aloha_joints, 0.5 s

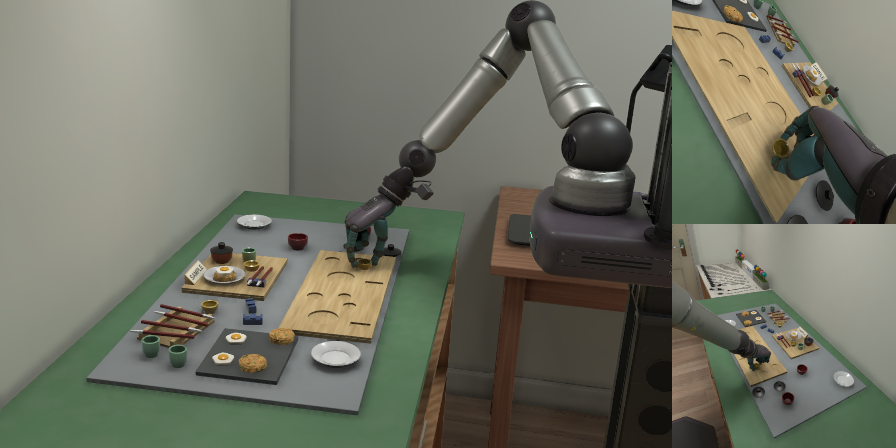R joints 64 61 45 114 -41 4 -34, 480 -94 37, 0 0 -100, 85 53 0, 15, tips 15 26 125, 15 69 125, 7 44 65, -10 42 57, -22 41 52. Torso joints 774. Base. Camera 211 1467 689, 20 -92 -34, -98 -22 3
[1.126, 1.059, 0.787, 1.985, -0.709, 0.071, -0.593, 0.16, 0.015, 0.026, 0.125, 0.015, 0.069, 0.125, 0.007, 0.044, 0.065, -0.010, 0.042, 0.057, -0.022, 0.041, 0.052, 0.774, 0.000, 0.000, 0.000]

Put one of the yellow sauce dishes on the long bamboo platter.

[1.126, 1.059, 0.787, 1.985, -0.709, 0.071, -0.593, 0.28, 0.015, 0.018, 0.125, 0.015, 0.076, 0.125, 0.007, 0.044, 0.070, -0.010, 0.042, 0.060, -0.021, 0.039, 0.055, 0.774, 0.000, 0.000, 0.000]
